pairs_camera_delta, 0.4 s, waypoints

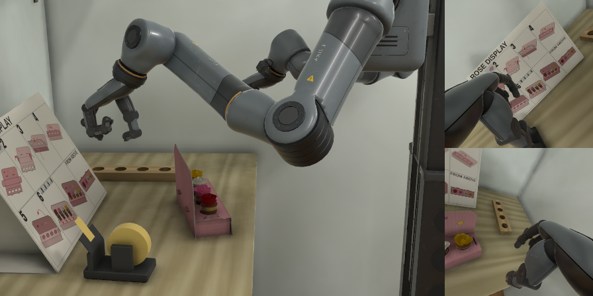R 51 -64 1661, -10 97 22, -72 -22 66, 30, tips 16 14 124, 26 78 125, 6 44 75, -13 40 66. L -216 -13 1323, 9 96 28, 97 -2 -25, 28, tips 18 -16 108, 27 -77 109, 6 -44 75, -13 -40 67. Base. Camera 618, -1 -95 -30

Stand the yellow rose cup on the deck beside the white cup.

done
